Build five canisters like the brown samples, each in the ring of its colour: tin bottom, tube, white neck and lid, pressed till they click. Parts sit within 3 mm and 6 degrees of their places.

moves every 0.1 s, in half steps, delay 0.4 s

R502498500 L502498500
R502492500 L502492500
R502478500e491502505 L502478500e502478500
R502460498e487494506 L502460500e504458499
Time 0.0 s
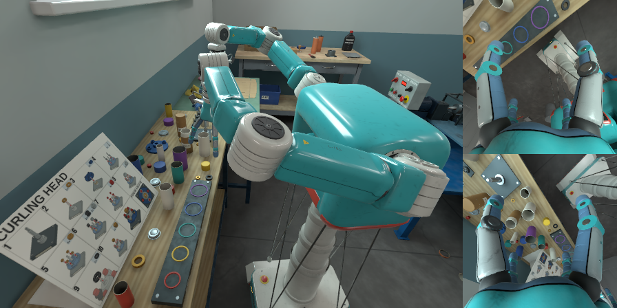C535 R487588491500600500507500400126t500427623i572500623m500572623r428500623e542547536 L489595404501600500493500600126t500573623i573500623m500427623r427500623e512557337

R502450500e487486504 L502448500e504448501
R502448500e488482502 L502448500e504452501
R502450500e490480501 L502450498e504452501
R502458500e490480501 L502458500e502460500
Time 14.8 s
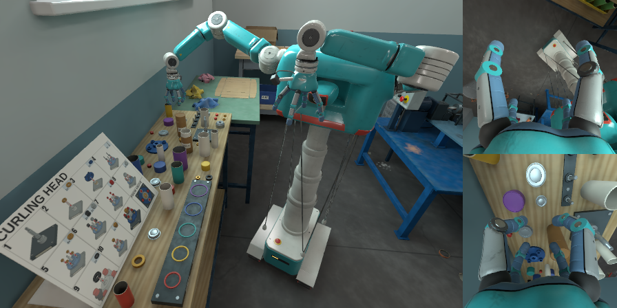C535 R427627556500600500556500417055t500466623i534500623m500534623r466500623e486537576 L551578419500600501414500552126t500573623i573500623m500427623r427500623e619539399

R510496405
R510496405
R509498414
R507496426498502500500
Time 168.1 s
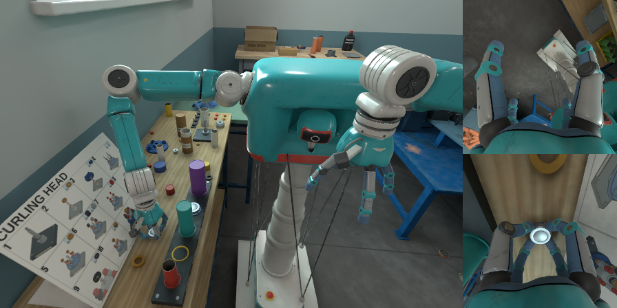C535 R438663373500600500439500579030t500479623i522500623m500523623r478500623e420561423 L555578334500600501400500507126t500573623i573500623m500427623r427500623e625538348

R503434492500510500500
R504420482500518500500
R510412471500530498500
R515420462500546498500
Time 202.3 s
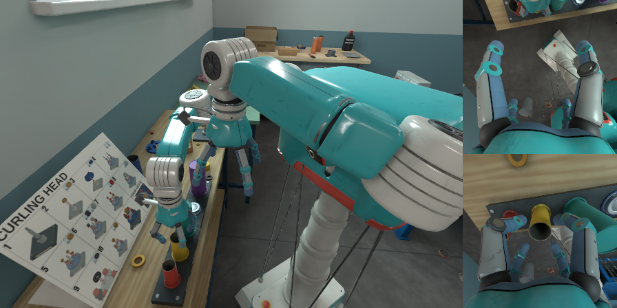C535 R463639353500600497587501550058t500464623i536500623m500536623r464500623e473577425 L499578348501600500449500586126t500573623i573500623m500427623r427500623e550539298

R511472602502528498500
R513480604500528498500
R513490606500530498500
R511494606502530498500
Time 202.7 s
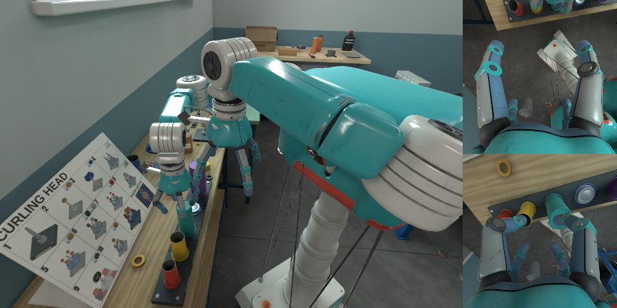C535 R464623366500600497592501539058t500464623i536500623m500536623r464500623e469570437 L499578348501600500449500586126t500573623i573500623m500427623r427500623e550539298

R511496606502530498500
R511496606502530500500
R511498606500530500500
R513498606500528498500
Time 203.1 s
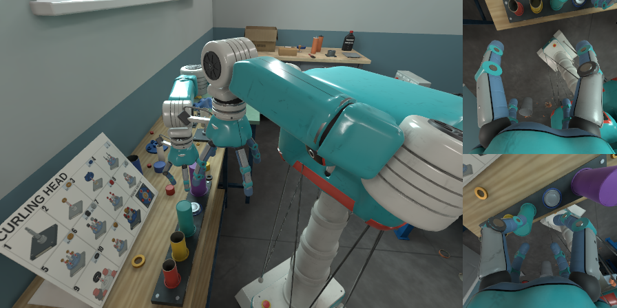C535 R467619389500600498598500517058t500464623i536500623m500536623r464500623e469567459 L499578348501600500449500586126t500573623i573500623m500427623r427500623e550539298

R512498608500528498500
R511498606500530498500
R511498606502530498500
R511498606502530500500
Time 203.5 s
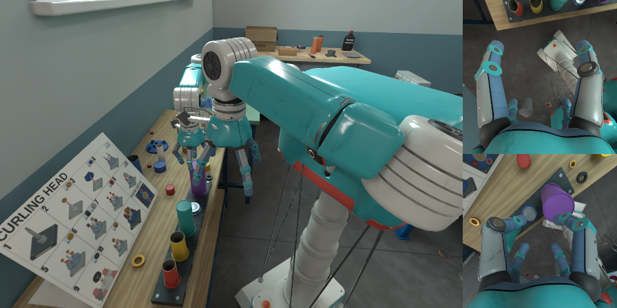C535 R469619412500600498600500495058t500464623i536500623m500536623r464500623e475563482 L499578348501600500449500586126t500573623i573500623m500427623r427500623e550539298

R511498606500530500500
R513498606500530500500
R511498606500530500500
R511498606502530498500
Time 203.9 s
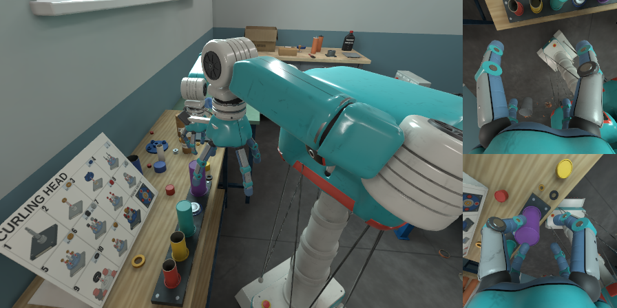C535 R472619435500600499596499473058t500464623i536500623m500536623r464500623e489554502 L499578348501600500449500586126t500573623i573500623m500427623r427500623e550539298

R511500606502530498500
R511502606500528500500e575450510
R510504608500528500500e568460505
R511506606500530500500e556468501
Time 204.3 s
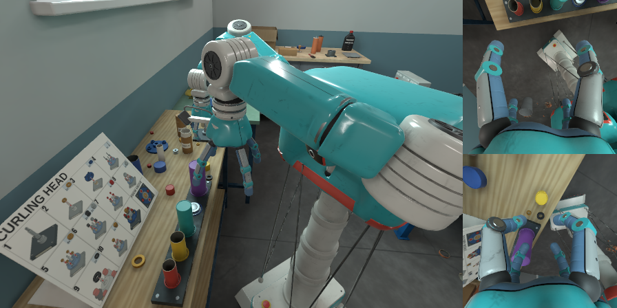C535 R474619458500600499588499452058t500464623i536500623m500536623r464500623e509539513 L499578348501600500449500586126t500573623i573500623m500427623r427500623e550539298

R511514604502530500500e540478499
R509520600502528500500
R509530588502524500500
R508538567500518500500
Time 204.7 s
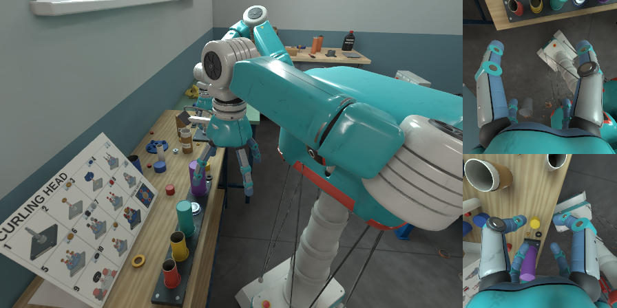C535 R476620478500600499577499437058t500464623i536500623m500536623r464500623e525527515 L499578348501600500449500586126t500573623i573500623m500427623r427500623e550539298

R505538543500512500500
R503534523
R501526508502502500500
R500516502
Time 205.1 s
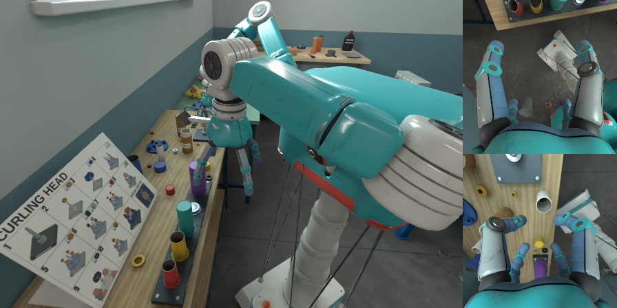C535 R479626501500600500561500421058t500464623i536500623m500536623r464500623e531524515 L499578348501600500449500586126t500573623i573500623m500427623r427500623e550539298

R502508500
R502502500
hold
hold
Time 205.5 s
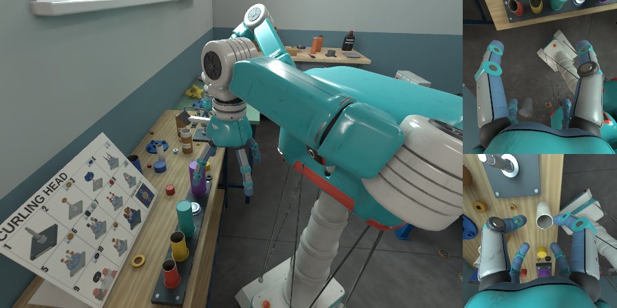C535 R479632506500600500558500419058t500464623i536500623m500536623r464500623e528526516 L499578348501600500449500586126t500573623i573500623m500427623r427500623e550539298

R508510499t500503500i497500500m500497500r503500500
R514522500t500504500i495500500m500495500r504500500
R514532502t500502500i498500500m500498500r502500500
R510538501t500505499i492500498m500492498r508500498
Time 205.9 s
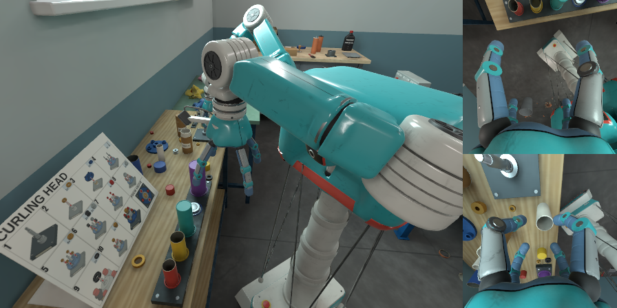C535 R479634506500600500558500418058t500464623i536500623m500536623r464500623e527527516 L499578348501600500449500586126t500573623i573500623m500427623r427500623e550539298

R506534501t500502500i498500500m500499500r502500500
R502524500t500506499i491500498m500490498r509500498
R502514500t500499501i501500501m500501501r498500501
R502508500i503500501m500502501
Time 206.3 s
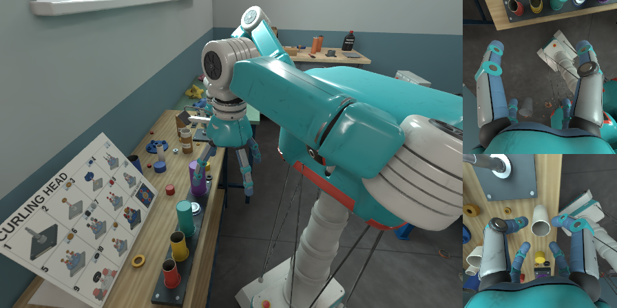C535 R481638506500600500558500419052t500467623i533500623m500533623r467500623e525528516 L499578348501600500449500586126t500573623i573500623m500427623r427500623e550539298

Ri504500501
hold
hold
Rt500509500i492500500m500491500r508500500
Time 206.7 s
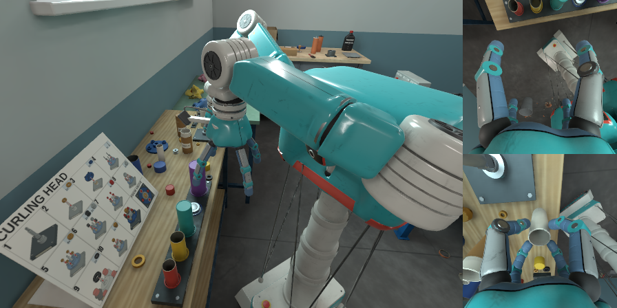C535 R482644506500600500558500419043t500471623i528500622m500527622r472500622e521531516 L499578348501600500449500586126t500573623i573500623m500427623r427500623e550539298

Rt500512500i489500500m500488500r511500500
Rt500512500i488500500m500488500r511500500
Rt500506500i495500500m500494500r505500500
Rt500502499i499500500m500496499r501500500
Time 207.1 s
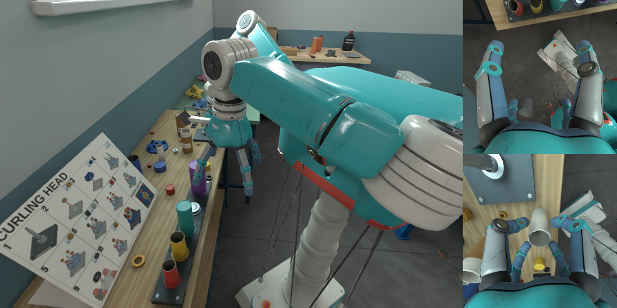C535 R482645506500600500558500419048t500469623i531500623m500530623r469500623e521531516 L499578348501600500449500586126t500573623i573500623m500427623r427500623e550539298

Rt500506497i494500497m500491496r507500497
Rt500509496i489500495m500486494r512500495
Rm500487494r511500495
Ri491500496
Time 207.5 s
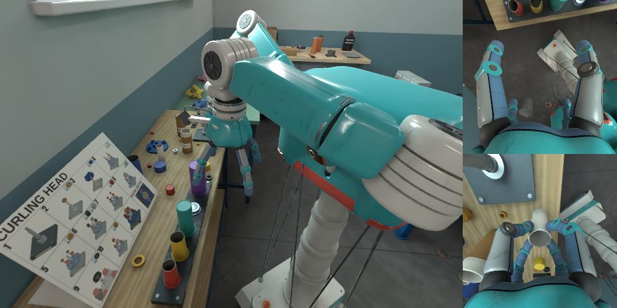C535 R482645506500600500558500419031t500478624i522500624m500523625r477500624e521531516 L499578348501600500449500586126t500573623i573500623m500427623r427500623e550539298

Rm500488495r510500496
hold
hold
R500482500
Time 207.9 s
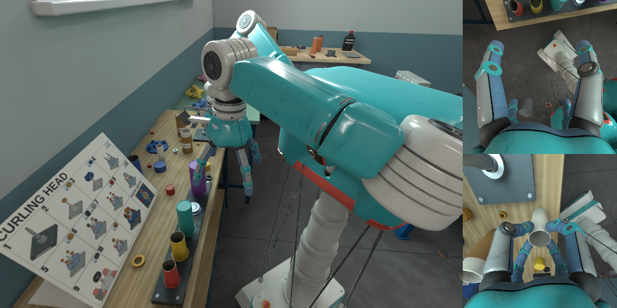C535 R482645506500600500558500419029t500479624i521500623m500521624r478500623e521531516 L499578348501600500449500586126t500573623i573500623m500427623r427500623e550539298

R500464498
R501444496
R499430492500498500500e544474500
R496414483498494500500
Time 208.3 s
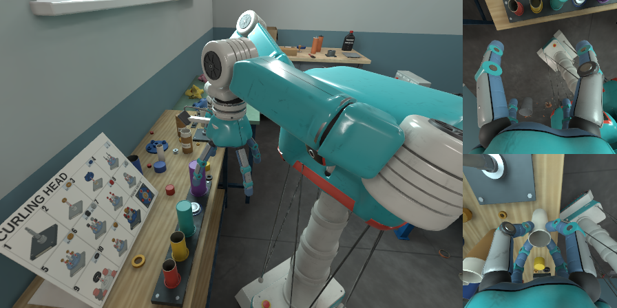C535 R482644506500600500558500419029t500479624i521500623m500521624r478500623e521531516 L499578348501600500449500586126t500573623i573500623m500427623r427500623e550539298

R491406473498490500500
R489406458500486500500
R485412444500484500500
R481426429500478500500
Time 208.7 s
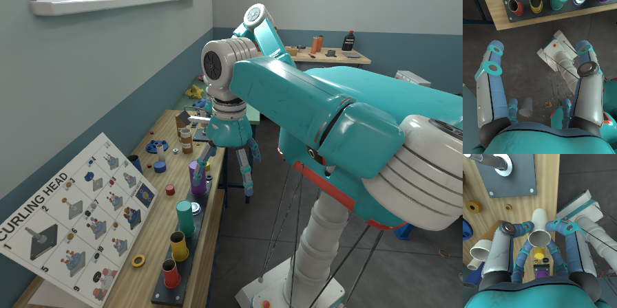C535 R482632504500600500559500419029t500479624i521500623m500521624r478500623e528526515 L499578348501600500449500586126t500573623i573500623m500427623r427500623e550539298

R478440419500474500500
R477458410498472500500
R478470404498470500500
R478480400500470500500
